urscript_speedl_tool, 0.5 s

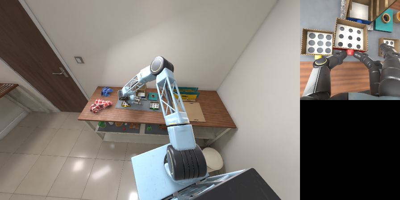R -190 890 772, 22 87 45, 98 -18 -12, 16, tips 0 -20 175, 30 95 176, 0 19 177, -30 98 175. Camera 1780, 0 74 67, 100 0 0

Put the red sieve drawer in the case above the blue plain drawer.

speedl(in_tool([0.039, 0.070, 0.024, 0.00, -0.11, 0.00]), a=5)
rq_move(253)
set_thumb([0.000, -0.015, 0.011])
set_index([0.000, -0.004, 0.001])
set_middle([0.000, 0.020, 0.017])
set_ring([0.000, -0.006, 0.002])
